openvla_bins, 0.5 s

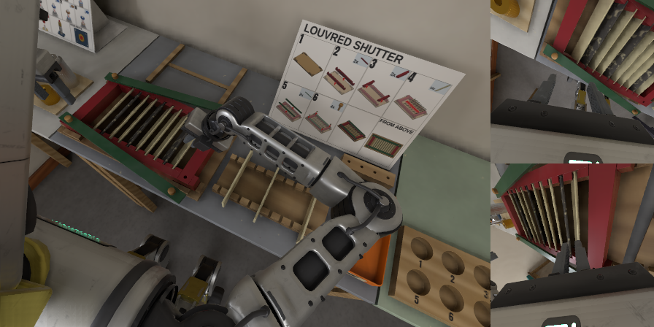R -145 -60 617, -60 16 78, 74 48 47, 12. L -458 -162 553, -5 45 89, 98 19 -3, 60. Base. Camera 1486, 6 -45 -89

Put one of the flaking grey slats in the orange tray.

126 109 153 127 114 164 29 128 128 128 128 128 128 139 128 128 128
